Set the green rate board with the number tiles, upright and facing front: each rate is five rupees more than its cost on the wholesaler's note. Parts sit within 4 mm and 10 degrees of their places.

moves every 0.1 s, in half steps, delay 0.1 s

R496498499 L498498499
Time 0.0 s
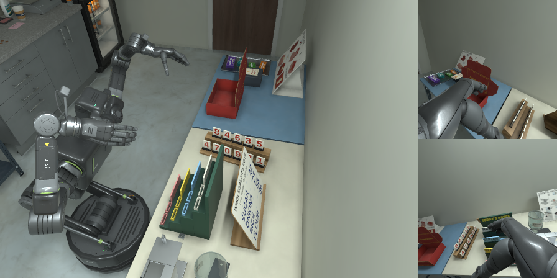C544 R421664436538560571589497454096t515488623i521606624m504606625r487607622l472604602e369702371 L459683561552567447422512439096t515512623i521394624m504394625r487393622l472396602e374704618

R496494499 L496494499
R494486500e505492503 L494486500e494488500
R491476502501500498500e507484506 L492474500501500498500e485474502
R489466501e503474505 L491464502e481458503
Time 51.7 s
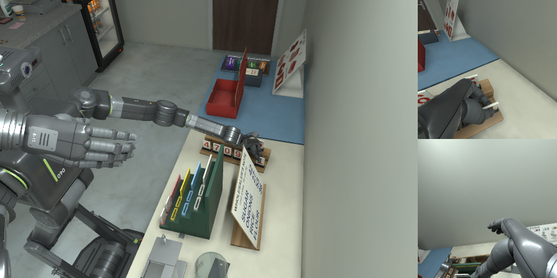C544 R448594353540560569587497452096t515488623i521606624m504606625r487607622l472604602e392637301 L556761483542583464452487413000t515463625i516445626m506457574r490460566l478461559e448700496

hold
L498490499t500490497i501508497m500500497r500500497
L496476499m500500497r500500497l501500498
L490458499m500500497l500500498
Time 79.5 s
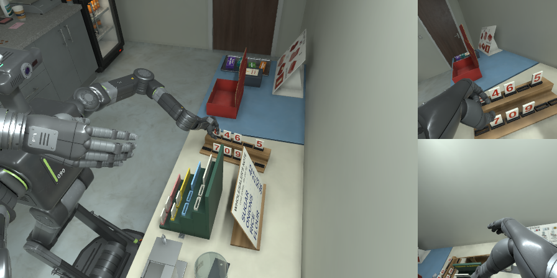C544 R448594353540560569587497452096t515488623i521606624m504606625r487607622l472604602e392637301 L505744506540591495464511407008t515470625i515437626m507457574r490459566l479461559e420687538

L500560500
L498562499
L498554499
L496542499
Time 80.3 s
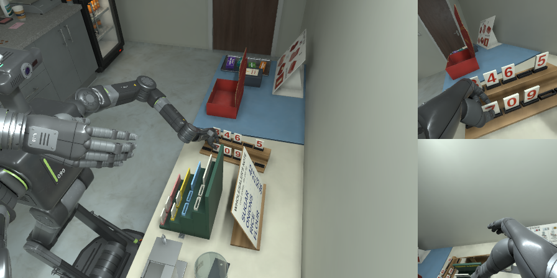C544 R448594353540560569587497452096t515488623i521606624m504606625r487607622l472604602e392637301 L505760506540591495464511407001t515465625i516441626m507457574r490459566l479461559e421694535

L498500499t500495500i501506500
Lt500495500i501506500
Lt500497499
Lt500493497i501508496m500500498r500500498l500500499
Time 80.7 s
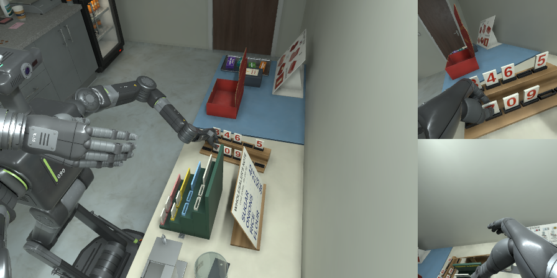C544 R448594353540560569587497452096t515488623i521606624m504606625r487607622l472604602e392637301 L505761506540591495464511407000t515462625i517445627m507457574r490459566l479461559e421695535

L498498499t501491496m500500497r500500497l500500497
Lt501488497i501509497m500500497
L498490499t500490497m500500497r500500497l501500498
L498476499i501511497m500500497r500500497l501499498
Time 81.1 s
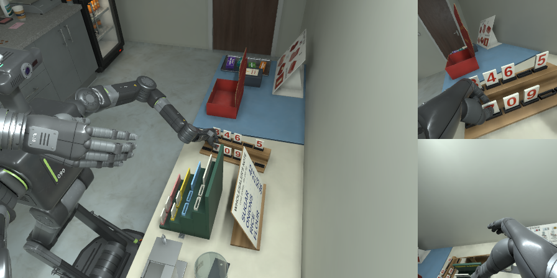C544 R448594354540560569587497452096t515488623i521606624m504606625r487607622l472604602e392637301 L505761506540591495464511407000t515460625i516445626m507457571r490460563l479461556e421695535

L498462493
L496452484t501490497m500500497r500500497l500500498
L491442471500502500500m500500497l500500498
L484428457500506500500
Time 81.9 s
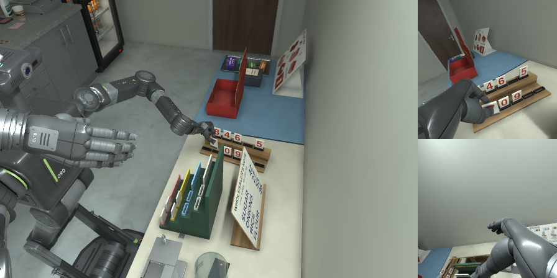C544 R448594353540560569587497452096t515488623i521606624m504606625r487607622l472604602e392637301 L500738494539592491454511412000t515461625i516446626m507456565r490459558l479459553e422688537

L470422434499538504500
L469430436499540504500
L471438437499540504500
L473444437499540504500
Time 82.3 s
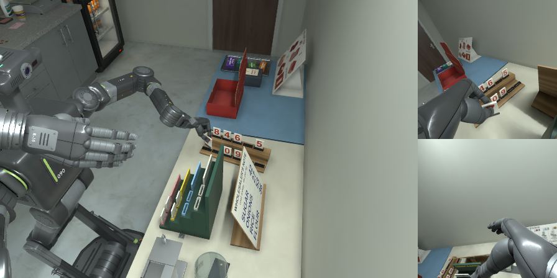C544 R448594353540560569587497452096t515488623i521606624m504606625r487607622l472604602e392637301 L494724481533593482433509426000t515461625i516446626m507456564r490459558l479459553e421684538

L473450435499540504500
L474456433497540503500
L473462429497540503500
L476468426497542503500e517494490
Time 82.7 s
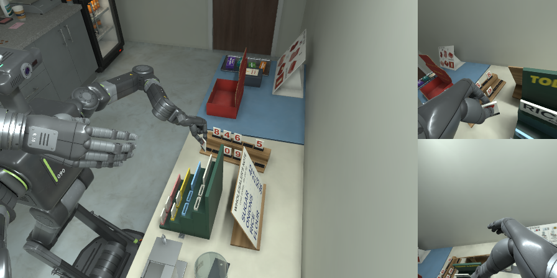C544 R448594353540560569587497452096t515488623i521606624m504606625r487607622l472604602e392637301 L489715468525593474416507446000t515461625i516446626m507456564r490459558l479459553e422681538

L475474421497540503500
L475480419498540501500
L475484413498540501500
L476488409498540501500
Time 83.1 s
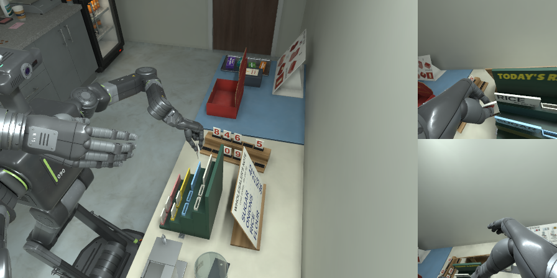C544 R448594353540560569587497452096t515488623i521606624m504606625r487607622l472604602e392637301 L484710450514593466404505474000t515461625i516446626m507456564r490459558l479459553e428683534

L478492403496540501500
L475498396496540501500
L477504391496536499500
L476512384498532499500e552532427
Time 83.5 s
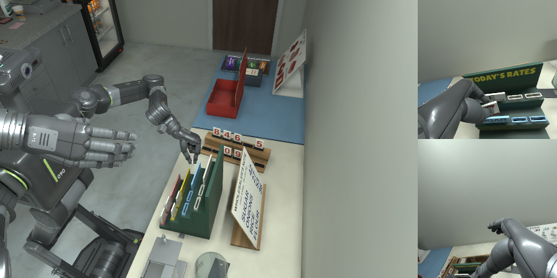C544 R448594353540560569587497452096t515488623i521606624m504606625r487607622l472604602e392637301 L479710431504592462400504499000t515461625i516446626m507456564r490459558l479459553e437688524

L477524389498526499500e547530423
L477536397498520499500
L480546416499514498500
L483548438
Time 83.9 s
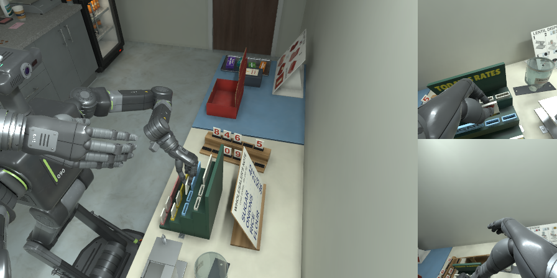C544 R448594353540560569587497452096t515488623i521606624m504606625r487607622l472604602e392637301 L476715412499592461401504513000t515461625i516446626m507456564r490459558l479459553e444693512

L485544461
L490534477
L493524488
hold
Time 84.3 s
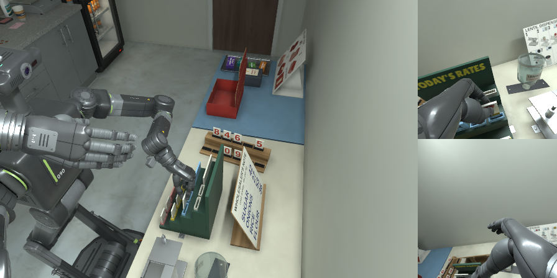C544 R448594353540560569587497452096t515488623i521606624m504606625r487607622l472604602e392637301 L473724404499592461401505515000t515461625i516446626m507456564r490459558l479459553e445699505

L498502499
hold
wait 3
L499498504
hold
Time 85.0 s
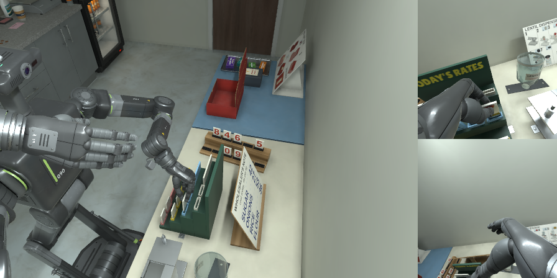C544 R448594353540560569587497452096t515488623i521606624m504606625r487607622l472604602e392637301 L473725404499592461401505515000t515461625i516446626m507456564r490459558l479459553e445700504

hold
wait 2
L496502501
L496504499499500498500
L496508499
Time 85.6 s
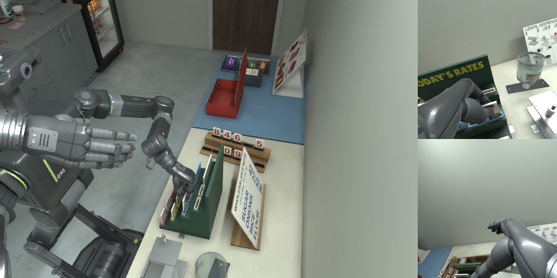C544 R448594353540560569587497452096t515488623i521606624m504606625r487607622l472604602e392637301 L473725404499592461401505515000t515461625i516446626m507456564r490459558l479459553e445700504

L496510499499500498500
L498510501
L498510501
L499510502
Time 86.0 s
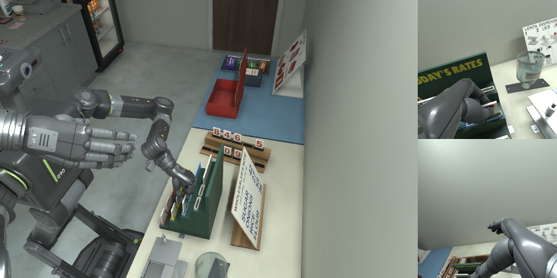C544 R448594353540560569587497452096t515488623i521606624m504606625r487607622l472604602e392637301 L473727404500592460401506515000t515461625i516446626m507456564r490459558l479459553e444702505

L498510501
L498510501
L498508501
L499510502
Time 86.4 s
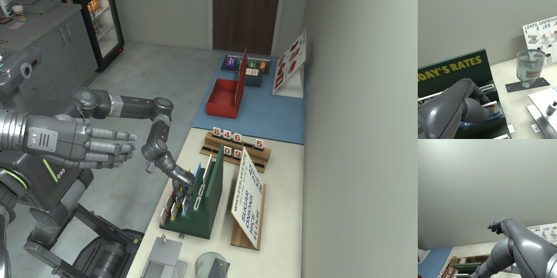C544 R448594353540560569587497452096t515488623i521606624m504606625r487607622l472604602e392637301 L473730404500592460401506515000t515461625i516446626m507456564r490459558l479459553e443703505

L500508500
L498506501
L498498501
hold
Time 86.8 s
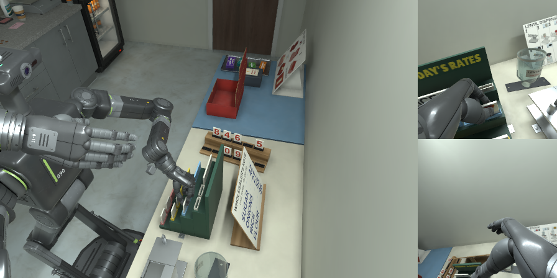C544 R448594353540560569587497452096t515488623i521606624m504606625r487607622l472604602e392637301 L473731404500592460401507515000t515461625i516446626m507456564r490459558l479459553e443704505

hold
hold
hold
hold
Lt502492498i502509497r499499500
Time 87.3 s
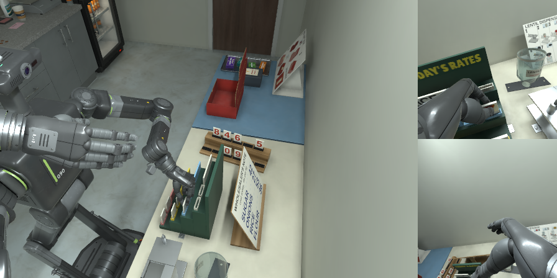C544 R448594353540560569587497452096t515488623i521606624m504606625r487607622l472604602e392637301 L473731404500592460401506515000t515461625i516446626m507456564r490459558l479459553e443704505

Lt501497499i501504499r500499500
Lt500501500i500499500r500501500
Lr500501500
Lt500501500i499498500
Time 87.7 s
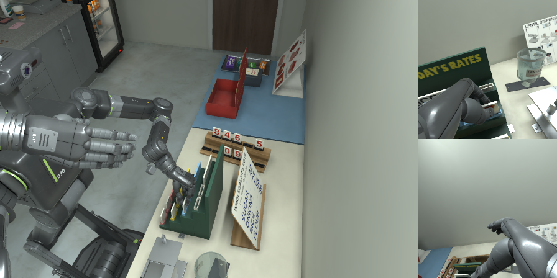C544 R448594353540560569587497452096t515488623i521606624m504606625r487607622l472604602e392637301 L473731404500592460401506515000t515462625i516445626m507456564r490459558l479459553e443704505

Lt500502500i499498500
Lt500504500i499495500m500500501
Lt500508499i499492499m500499503r500500502l500501502
Lt500506499m500500504r500499504
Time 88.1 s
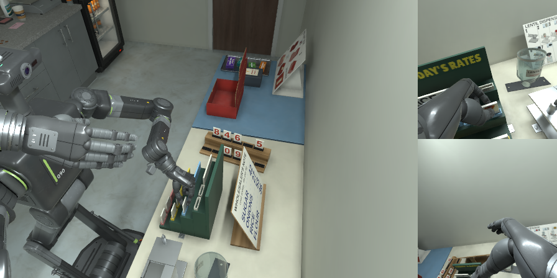C544 R448594353540560569587497452096t515488623i521606624m504606625r487607622l472604602e392637301 L473731404500592460401506515002t515465625i516441626m507456565r490459558l479459553e443704505

Li500496499m500499504r500500504l500501505
L498496501t500501500i500499500m500502505r500500504
L498486501r500500502l501501504
L498474501m499501504r500500502l500500502
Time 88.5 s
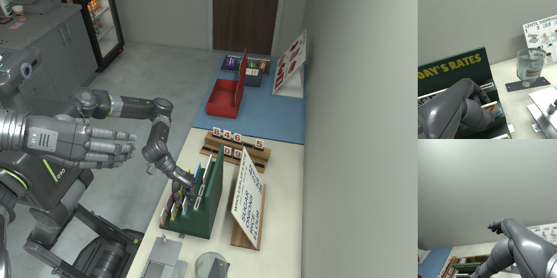C544 R448594353540560569587497452096t515488623i521606624m504606625r487607622l472604602e392637301 L473731404500592460401506515009t515470624i515436625m507456571r490459563l478460558e443704505

L501466513r500500502l500500501
L501468527l500500501
L506470555500498500500r500501501
L509474579500494500500r500501501
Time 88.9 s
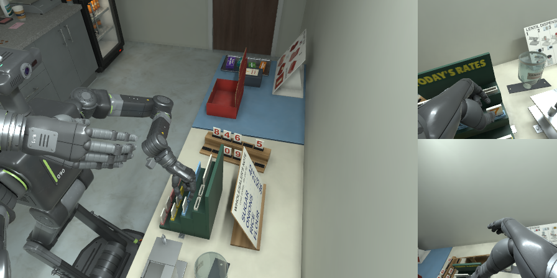C544 R448594353540560569587497452096t515488623i521606624m504606625r487607622l472604602e392637301 L473725407500592460401507515009t515470624i515436626m506457574r490459565l478461559e443701506

L513476601502486501500
L516480607502478501500e459458580
L519484610504470499500
L519488608504466499500
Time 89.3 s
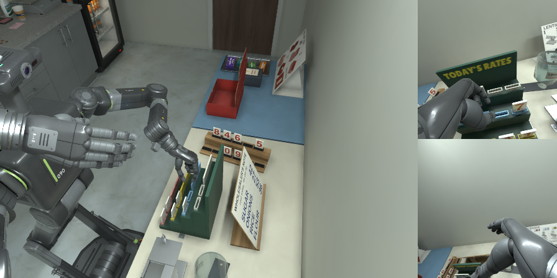C544 R448594353540560569587497452096t515488623i521606624m504606625r487607622l472604602e392637301 L477721426504592461400506504009t515470624i515436626m506457574r490460566l478461560e437695521

L521492603504462499500
L522496592504462499500
L524498585504460499500
L524502583504460499500
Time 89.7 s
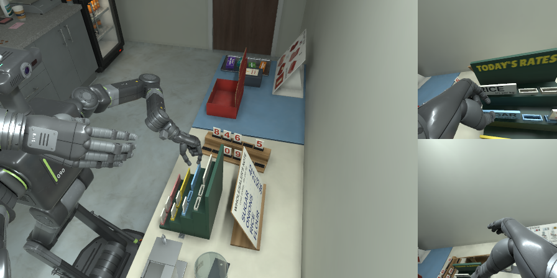C544 R448594353540560569587497452096t515488623i521606624m504606625r487607622l472604602e392637301 L481720446514593466402507480009t515470624i515436626m506457574r490460566l478461560e428689532

L525502579503460497500
L526504577503460497500
L527506573503460497500e488486513
L529508572502462499500
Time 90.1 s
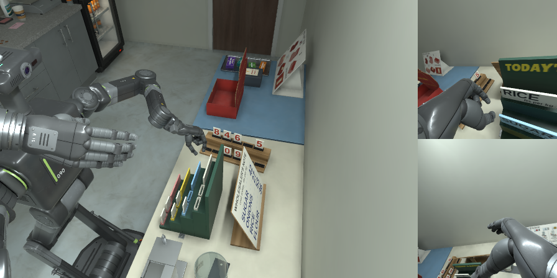C544 R448594353540560569587497452096t515488623i521606624m504606625r487607622l472604602e392637301 L487721461524593473411509455009t515470624i515436626m506457574r490460566l478461560e424686536

L533508573501460496500
L533510573501460496500
L534512575501460496500
L538512578501462498500
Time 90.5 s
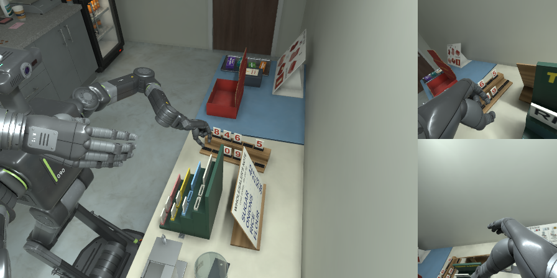C544 R448594353540560569587497452096t515488623i521606624m504606625r487607622l472604602e392637301 L493723476532593481427511433009t515470624i515436626m506457574r490460566l478461560e422684538

L542514583499462498500
L546514586499462496500
L551516590499464496500
L553520592499466498500
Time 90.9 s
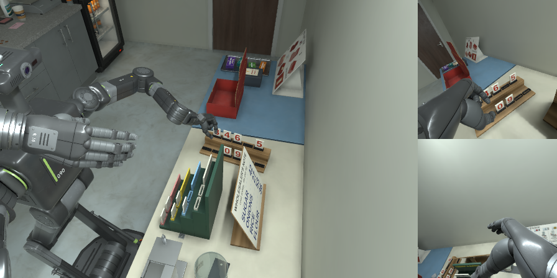C544 R448594353540560569587497452096t515488623i521606624m504606625r487607622l472604602e392637301 L502726492537592489446512417009t515470624i515436626m506457574r490460566l478461560e421684538

L555526593499472498500e502500499
L554530588499478498500e502500499
L545532574501486498500
L534536559
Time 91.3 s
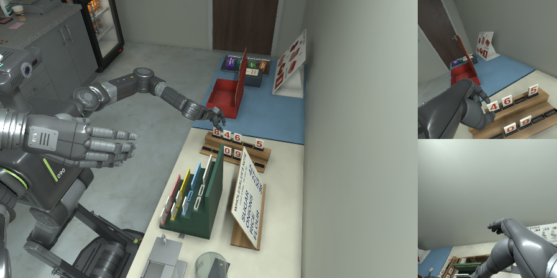C544 R448594354540560569587497452096t515488623i521606624m504606625r487607622l472604602e392637301 L513731510540591494462511408009t515470624i515436626m506457574r490460566l478461560e421685538

L523534539
L514528524
L506516510
hold
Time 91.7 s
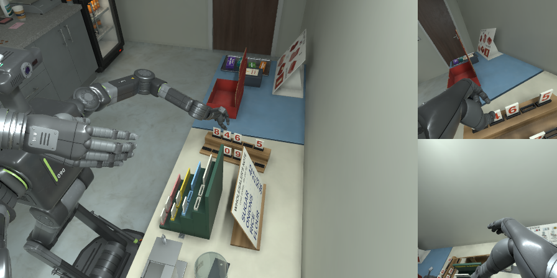C544 R448594354540560569587497452096t515488623i521606624m504606625r487607622l472604602e392637301 L518739518540592495463511408009t515470624i515436626m506457574r490460566l478461560e422687537

hold
hold
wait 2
L499496496
hold
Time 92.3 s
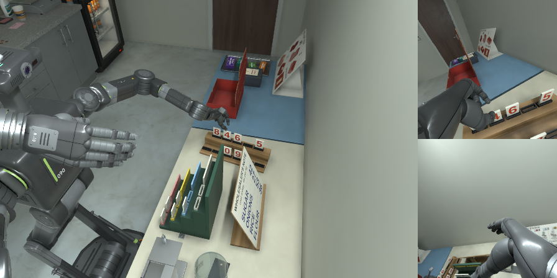C544 R448594354540560569587497452096t515488623i521606624m504606625r487607622l472604602e392637301 L518739518540591495463511408009t515470624i515436626m506457574r490460566l478461560e422687537

L499496496
hold
hold
L498510499
L498524501498500499500
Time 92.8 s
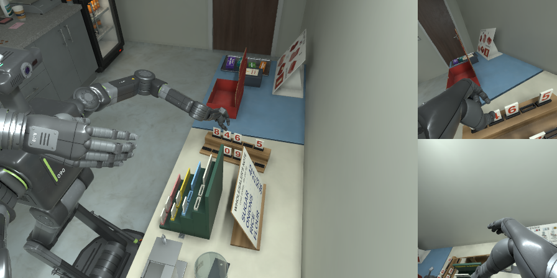C544 R448594354540560569587497452096t515488623i521606624m504606625r487607622l472604602e392637301 L518739518540591495463512408009t515470624i515436626m506457574r490460566l478461560e422687537

L498538501
L498542501
L498538499
L498530499t500497500i500503500
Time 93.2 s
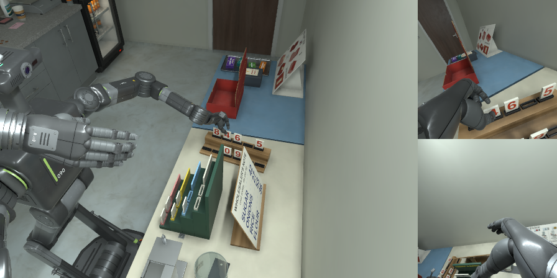C544 R448594354540560569587497452096t515488623i521606624m504606625r487607622l472604602e392637301 L518746518540591495463511408009t515470624i515436626m506457574r490460566l478461560e422689536

L499516498t500495500i500505500
L499506498i500506500
L498500499t500496500i501506500
Lt500496500i501506500
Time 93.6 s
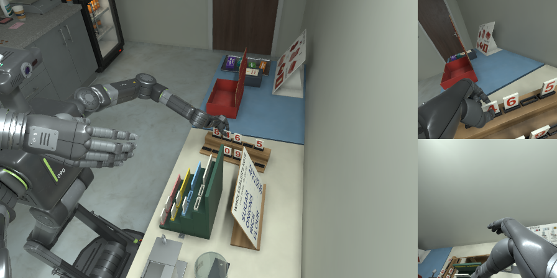C544 R448594354540560569587497452096t515488623i521606624m504606625r487607622l472604602e392637301 L518750518540591494463511408002t515466624i516441626m506456574r490460566l478461560e422691535

Lt500496500i501506500
Lt500496500i501505499
Lt500499500i500503499
Lt501494498i501506498m500500499r500500499l501500499
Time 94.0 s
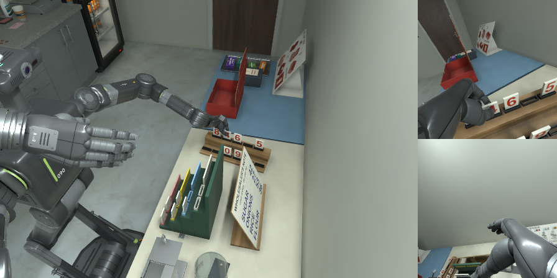C544 R448594354540560569587497452096t515488623i521606624m504606625r487607622l472604602e392637301 L518750518540591495463511408000t515463625i517446626m506456574r490460566l478461560e422691535

Lt501492497i501508497m500500497r500500497l501500497
L498490499i501509497
L499476498m500500497r500500497l501500497
L494464492m501500497r500500497l500500498
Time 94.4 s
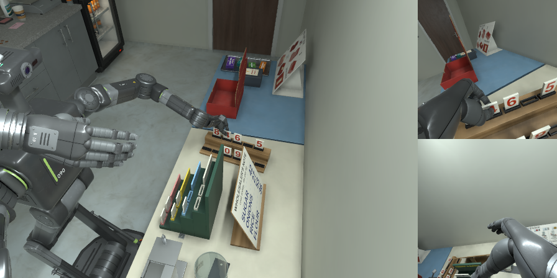C544 R448594354540560569587497452096t515488623i521606624m504606625r487607622l472604602e392637301 L518749518540591495463511408000t515462624i516447626m506456571r490460563l479461557e422691535

L489458480m501500497r500500497l500500498
L479454461500502500500m500500497r500500497l500500498
L472448441500506500500
L462442422501514498500m500500497r500499498l500499498e500482506
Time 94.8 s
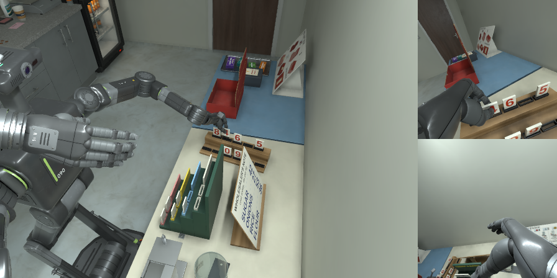C544 R448594354540560569587497452096t515488623i521606624m504606625r487607622l472604602e392637301 L516741513540591494462511408000t515463624i516447626m506456567r490460560l479461554e422689536

L459440413501524498500e498478508
L457440412502532499500
L458444415502538501500m500499499r499499499l500499499
L460450422502540501500
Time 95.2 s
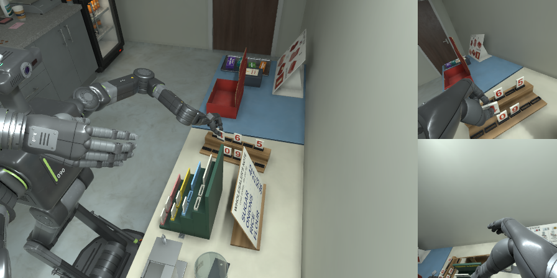C544 R448594353540560569587497452096t515488623i521606624m504606625r487607622l472604602e392637301 L508730497540591489448512415000t515463624i516447626m507456565r490459558l479460553e421686538

L463454426500540500500
L466458431500540500500
L468460434502540501500
L467460436502540501500
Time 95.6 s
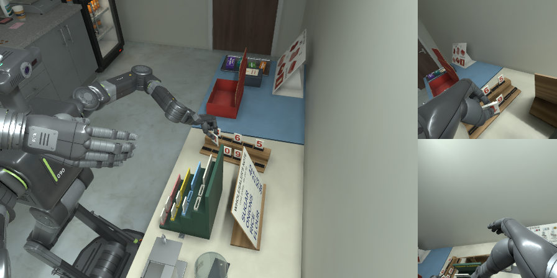C544 R448594353540560569587497452096t515488623i521606624m504606625r487607622l472604602e392637301 L501722483536591479428513432000t515463624i516447626m507455564r490459557l478459552e420683540

L465462435501542502500
L465464437499542502500
L463464435499540502500
L460466432499540504500
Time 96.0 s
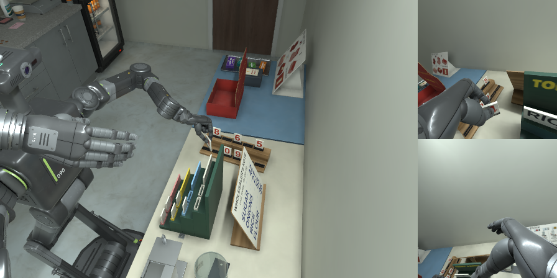C544 R448594353540560569587497452096t515488623i521606624m504606625r487607622l472604602e392637301 L495715470528592472412513454000t515463624i516447626m507455564r490459557l478459552e419680541

L458470431501540504500
L455478426499540504500e515496491
L453482420499540504500
L451490411498540506500
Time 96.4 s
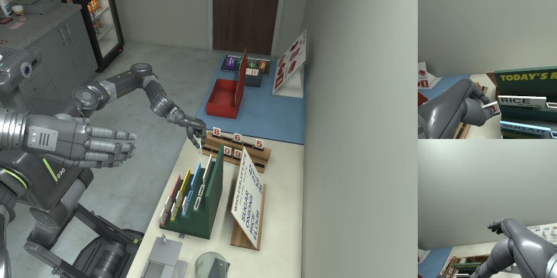C544 R448594353540560569587497452096t515488623i521606624m504606625r487607622l472604602e392637301 L486711456517592466403510479000t515463624i516447626m507455564r490459557l478459552e421680540

L451496403498538506500
L455504395497536505500
L461510389497532505500
L470520393497526505500
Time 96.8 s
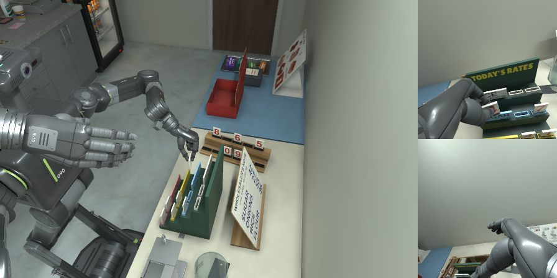C544 R448594353540560569587497452096t515488623i521606624m504606625r487607622l472604602e392637301 L477710437505592462400507504000t515463624i516447626m507455564r490459557l478459552e429684533

L481530404499518504500
L492542426499510502500e535534443
L504550452498506499500e516530463
L514548477498502499500
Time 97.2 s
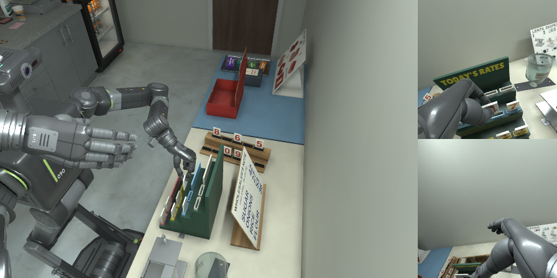C544 R448594353540560569587497451096t515488623i521606624m504606625r487607622l472604602e392637301 L474718419498592461401505515000t515463624i516447626m507455564r490459557l478459552e439694518

L514538493
L512522501
L505510503
hold
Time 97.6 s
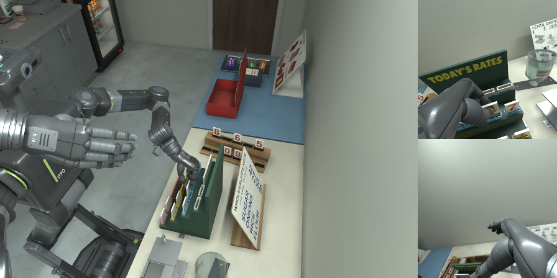C544 R448594353540560569587497452096t515488623i521606624m504606625r487607622l472604602e392637301 L477724418498592461401504516000t515463624i516447626m507455564r490459557l478459552e438696517

hold
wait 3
L499498504
hold
hold
